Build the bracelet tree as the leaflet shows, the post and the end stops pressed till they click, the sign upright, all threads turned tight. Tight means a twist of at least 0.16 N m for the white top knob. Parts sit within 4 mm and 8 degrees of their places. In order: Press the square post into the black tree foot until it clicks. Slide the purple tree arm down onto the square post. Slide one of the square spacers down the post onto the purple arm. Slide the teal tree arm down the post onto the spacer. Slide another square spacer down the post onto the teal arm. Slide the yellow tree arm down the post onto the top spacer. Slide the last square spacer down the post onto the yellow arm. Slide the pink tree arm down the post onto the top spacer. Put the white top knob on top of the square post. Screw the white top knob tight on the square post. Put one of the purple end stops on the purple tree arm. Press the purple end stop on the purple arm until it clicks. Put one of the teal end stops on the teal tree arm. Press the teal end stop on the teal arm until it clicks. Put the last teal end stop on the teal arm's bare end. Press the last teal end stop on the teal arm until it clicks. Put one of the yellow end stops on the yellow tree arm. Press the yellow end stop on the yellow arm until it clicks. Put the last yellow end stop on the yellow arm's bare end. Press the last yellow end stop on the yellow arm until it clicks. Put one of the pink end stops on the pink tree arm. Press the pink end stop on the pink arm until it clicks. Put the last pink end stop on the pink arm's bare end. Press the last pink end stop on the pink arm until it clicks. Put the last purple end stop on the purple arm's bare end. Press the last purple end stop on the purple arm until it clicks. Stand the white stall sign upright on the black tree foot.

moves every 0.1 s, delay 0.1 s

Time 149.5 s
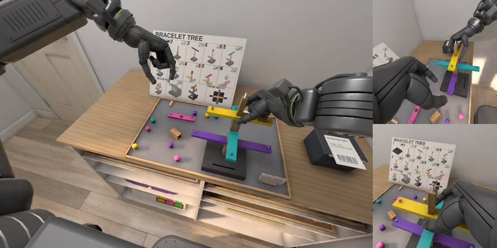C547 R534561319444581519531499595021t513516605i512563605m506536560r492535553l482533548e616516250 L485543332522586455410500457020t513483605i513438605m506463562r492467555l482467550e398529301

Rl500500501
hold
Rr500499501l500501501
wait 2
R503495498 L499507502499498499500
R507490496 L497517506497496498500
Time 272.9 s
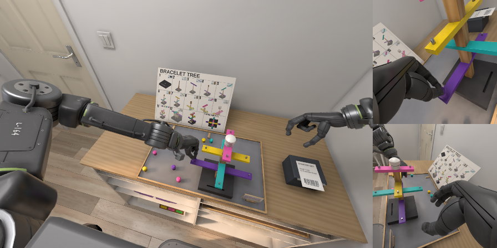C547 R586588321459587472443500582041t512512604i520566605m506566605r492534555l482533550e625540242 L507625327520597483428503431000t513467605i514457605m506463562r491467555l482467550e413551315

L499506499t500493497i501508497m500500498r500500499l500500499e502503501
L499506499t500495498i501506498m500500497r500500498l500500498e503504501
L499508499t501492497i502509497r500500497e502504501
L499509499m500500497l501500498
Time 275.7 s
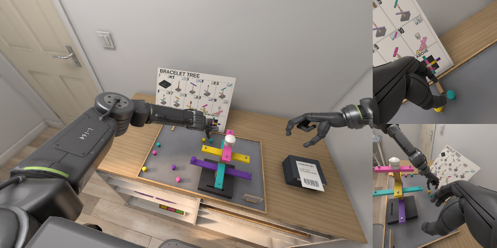C547 R586588320459587472443500582041t512512604i520566605m506566605r492534555l482533550e625540242 L529643369524597492468500405019t512483605i513440605m506463562r492466555l482467550e450565322

hold
hold
L500503498
L501507498
L503515497
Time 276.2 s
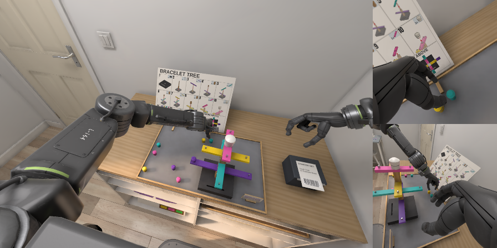C547 R586588320459587472443500582041t512512604i520566605m506566605r492534555l482533550e625540242 L529644369524597492469500405019t512483605i513440605m506463562r492466555l483467550e451565322

L504522497e514515495
L505525497e517517494
L504525497e516517493
L504518497e513513494
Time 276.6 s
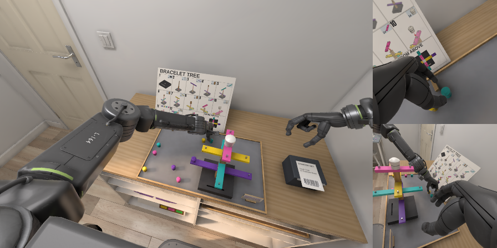C547 R586588320459587472443500582041t512512604i520566605m506566605r492534555l482533550e625540242 L531650369524597492468500405019t512483605i513440605m506463562r492466555l483467550e454570320

L502512498e509510495
Le506505498
L499502499
hold
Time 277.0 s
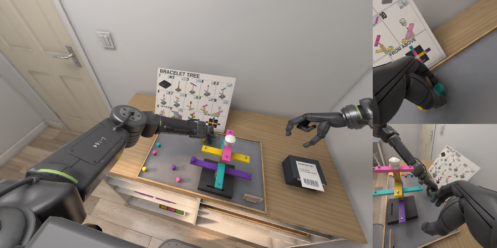C547 R586588320459587472443500582041t512512604i520566605m506566605r492534555l482533550e625540242 L532655368524597492468500405019t512483605i513440605m506463562r492466555l483467550e457573319

Lt501497500i500502500
Lt501494500i500505500
hold
Lt500495500i500505500
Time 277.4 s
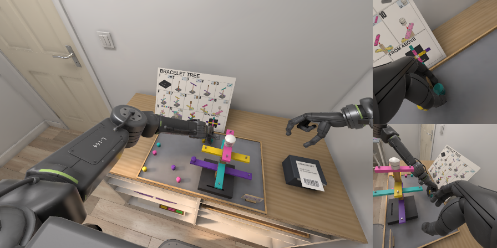C547 R586588320459587472443500582041t512512604i520566605m506566605r492534555l482533550e625540242 L532655368524597492469500405015t513480605i513442605m506463562r492466555l483467550e457573319

Lt500496500i500505500
Lt499496500i500505500
Lt500498499i500502499
Lt500494498i501506498m500500499r500500499l500500499
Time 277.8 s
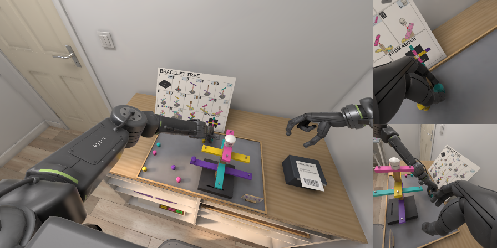C547 R586588320459587472443500582041t512512604i520566605m506566605r492534555l482533550e625540242 L532655368524597492469500405009t513476605i513446606m506463562r492466555l483467550e457573319

Lt501489497i502510497m500500497r500500497l500500498
hold
Lm500500497l500500498
Lt501490497i501510497m500500497r500500498l500500498
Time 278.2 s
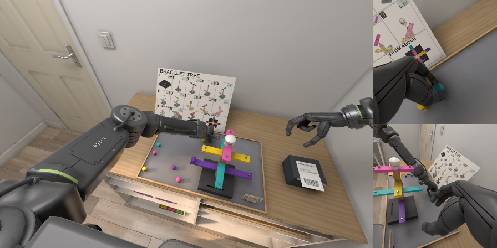C547 R586588320459587472443500582041t512512604i520566605m506566605r492534555l482533550e625540242 L532655368524597492469500405007t513474604i513447605m506463559r492466553l482467548e457573319

Lr500500498
Lm500500497r500500498l501500498
hold
Lm500500498r500500498l500500498
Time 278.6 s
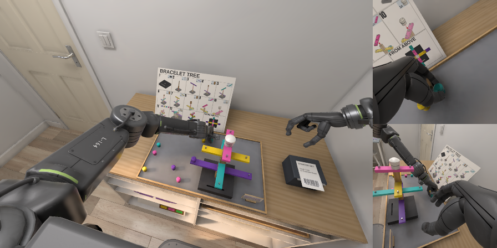C547 R586588320459587472443500582041t512512604i520566605m506566605r492534555l482533550e625540242 L532655368524597492469500405007t513474604i513447605m506463556r492466551l482467546e457573319

Lm500500498r500500498
L499496499
L498491499m500499498r500499498l500499499
L499480499500503500500
L500467499499508501500
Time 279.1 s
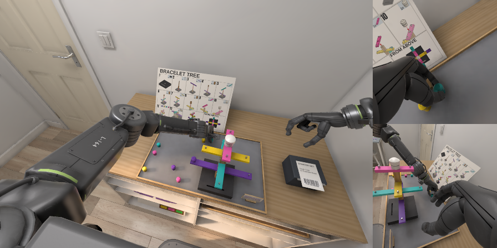C547 R586588320459587472443500582041t512512604i520566605m506566605r492534555l482533550e625540242 L532654369524597492469500405007t513474604i513447605m506463553r492466548l482466544e457573319

L501456497498515503500e493461510
L502449492498522504500r500499499l500499499e495453511
L501446485497528504500
L501444478497530502500
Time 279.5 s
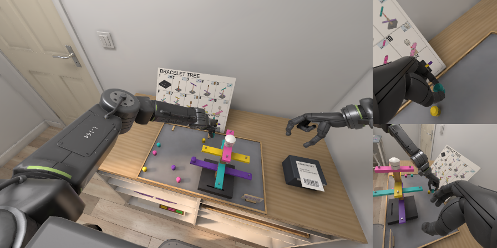C547 R586588320459587472443500582041t512512604i520566605m506566605r492534555l482533550e625540241 L533640367519597487453498412007t513474604i513447605m506462553r492465547l482465543e454562322

L501443472497532500500
L502443467498533499500
L505446462499535498500
L510451457500536497500
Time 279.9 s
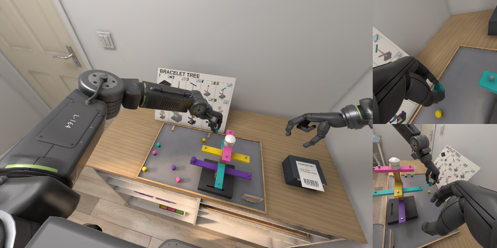C547 R586588320459587472443500582041t512512604i520566605m506566605r492534555l482533550e625540242 L533622359512597479425495434007t513474604i513447605m506462553r492465547l482465543e448550324

L514460456500534496500
L515471458500530496500e500503500
L512486465499523496500e503507500
L507500475499515497500
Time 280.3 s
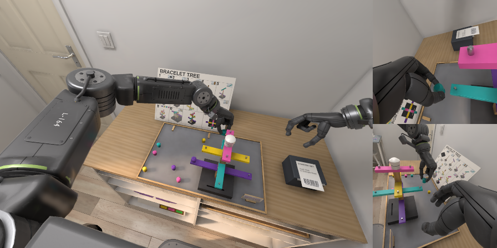C547 R586588320459587472443500582041t512512604i520566605m506566605r492534555l482533550e625540242 L538610345507597477406499466007t513474604i513447605m506462553r492465547l482465543e444549324

L502507485499508498500
L500506492
L499503496
hold
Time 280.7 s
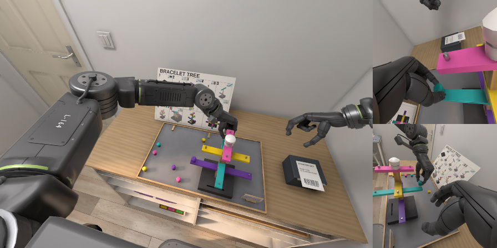C547 R586588320459587472443500582041t512512604i520566605m506566605r492534555l482533550e625540242 L539611340507597475403501475007t513474604i513447605m506462553r492465547l482465543e444551324

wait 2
L498500499
L498501499
L498503499
L499505499499500500500
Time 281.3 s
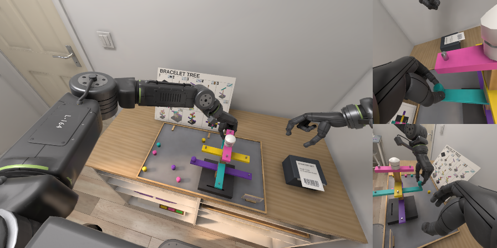C547 R586588320459587472443500582041t512512604i520566605m506566605r492534555l482533550e625540242 L539611340507597475403501475007t513474604i513447605m506462553r492465547l482465543e444551324

L499506499
L499506499
L499506499
L499505499
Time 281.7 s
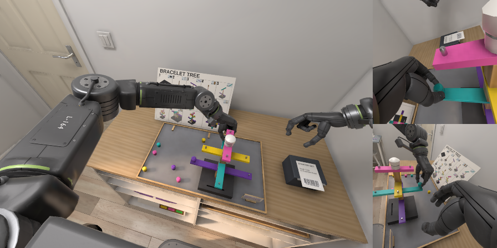C547 R586588320459587472443500582041t512512604i520566605m506566605r492534555l482533550e625540242 L539613340507596474403500475007t513474604i513447605m506462553r492465547l482465543e445553323

hold
hold
hold
hold
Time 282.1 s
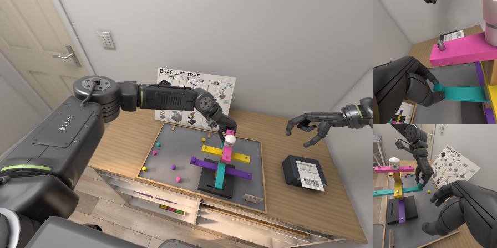C547 R586588320459587472443500582041t512512604i520566605m506566605r492534555l482533550e625540242 L539615340507596474403500475008t513474604i513447605m506462553r492465547l482465543e445553323

Lt501495499i501505499
Lt500499500i500501500
L499497499t500501500i500499500
L499495499t500502500i500498500
L499493500t500502500i500498500
L499492500t500502500i500498500
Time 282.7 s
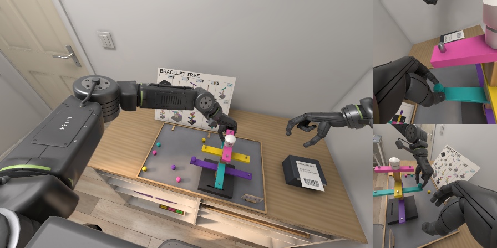C547 R586588320459587472443500582041t512512604i520566605m506566605r492534555l482533550e625540242 L539614340507596474403500475011t513476604i513444606m506462553r492465547l482465543e445553323

L499492499t500495500i501506500m499501510r500502509l501503507
L499493499
L499494499
L499495499t500495500i500506500l500500502
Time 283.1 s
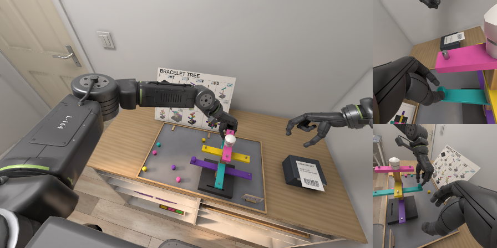C547 R586588320459587472443500582041t512512604i520566605m506566605r492534555l482533550e625540242 L539612340507596474403500475004t513473605i514449606m505464561r492467555l482468549e445552324

L499497499t500496500i500506500
L499499499t499496500i500506500
L499501499t500495500i501506499
L499503499t500495500
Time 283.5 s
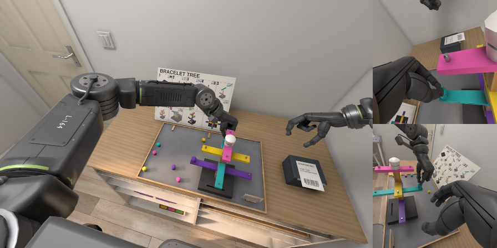C547 R586588320459587472443500582041t512512604i520566605m506566605r492534555l482533550e625540242 L539611340507596474403500475000t513468605i514455606m505463562r492467556l482467550e445552324

L499504499t500497499
L499505499t500494498i501507498m500500499r500500499
L499505499m500500497r500500498l500500498
L498506499i501507498r500500497
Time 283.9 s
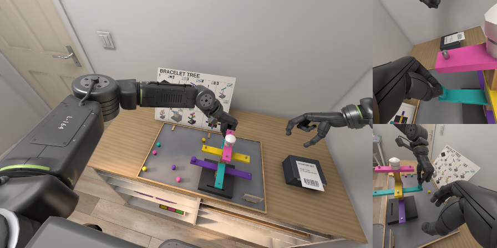C547 R586588320459587472443500582041t512512604i520566605m506566605r492534555l482533550e625540242 L540612340507596474403501475000t513466605i514457605m505463562r492467555l482467550e445552324

L499508499t501492497i502510496m500500497
L499509499m500500497r500500498l500500498
L499500500r500500498
Lm501500498
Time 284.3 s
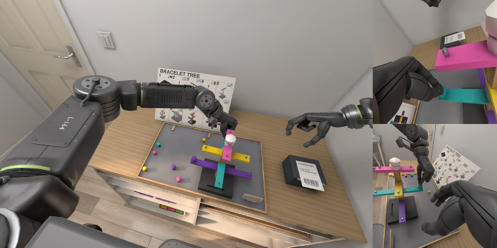C547 R586588321459587472443500582041t512512604i520566605m506566605r492534555l482533550e625540242 L540613341507596475403501475000t514467605i515458605m505463558r492467552l482467547e446553324

L499500498r500499498l500499499
hold
Ll500499499
Lr499499499
hold
